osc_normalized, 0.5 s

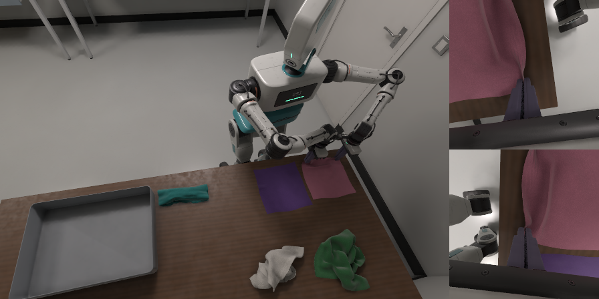R 345 89 832, 3 0 -100, 97 -23 3, 2. L 384 276 813, 4 -1 -100, -97 24 -5, 2. Base. Camera 688 -614 1888, -46 24 -86, 37 93 6

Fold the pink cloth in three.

[0.000, 0.000, 0.000, 0.000, 0.000, 0.000, 0.91, 0.019, -0.003, 0.066, 0.003, 0.004, 0.000, 0.97, 0.000, 0.000, 0.000]
